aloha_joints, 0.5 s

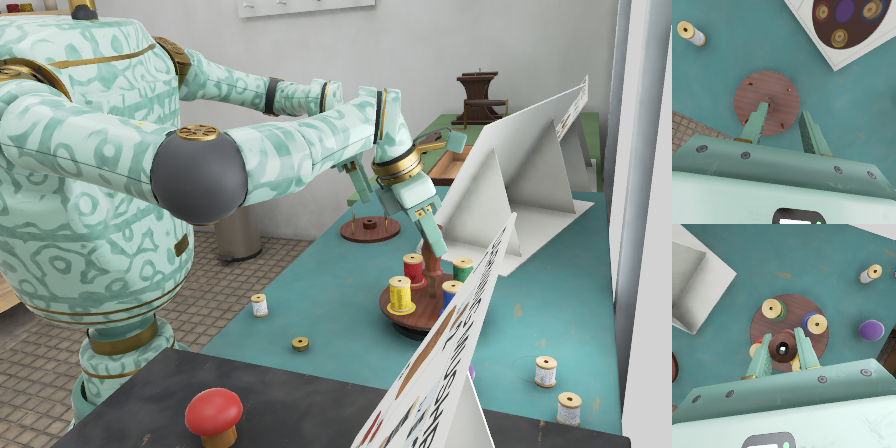R joints 87 28 -85 90 91 -90 -105, 589 -98 132, 34 10 -93, 27 -96 -1, 29. L joints 61 55 -64 123 87 -106 -86, 467 242 100, 33 0 -95, -1 -100 0, 44. Torso joints 307. Base. Camera 554 -850 472, -13 92 -37, 99 11 -9
[1.071, 0.962, -1.115, 2.145, 1.513, -1.843, -1.495, 0.40, 1.518, 0.482, -1.475, 1.576, 1.591, -1.574, -1.830, 0.27, 0.307, 0.000, 0.000, 0.000]

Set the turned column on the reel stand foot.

[1.071, 0.961, -1.115, 2.144, 1.513, -1.842, -1.497, 0.40, 1.436, 0.470, -1.490, 1.536, 1.485, -1.489, -1.868, 0.26, 0.307, 0.000, 0.000, 0.000]
